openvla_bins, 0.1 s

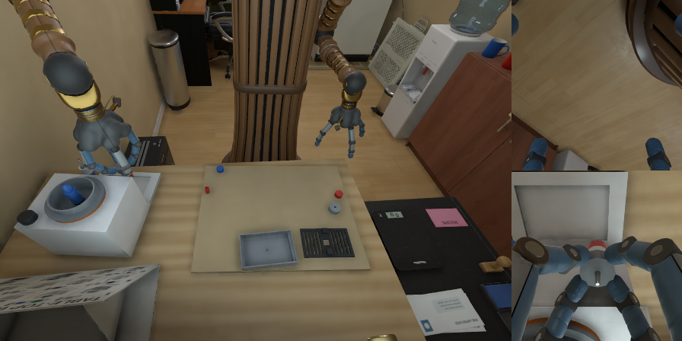R -402 -19 714, -4 65 76, 68 57 -45, 33, tips 0 -24 178, 25 0 179, 0 28 178, -27 0 178. L 394 -151 1121, 7 64 76, -97 21 -9, 195, tips 0 110 179, 110 0 179, 0 -110 179, -110 0 179. Base. Camera 1492, 4 -65 -76

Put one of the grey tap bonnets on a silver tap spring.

128 128 128 128 128 128 49 128 127 128 129 128 128 128 129 128 127 128 128 128 128 128 128 128 128 255 128 128 128 128 128 128 128 128 128 128 128 128 128 128 128
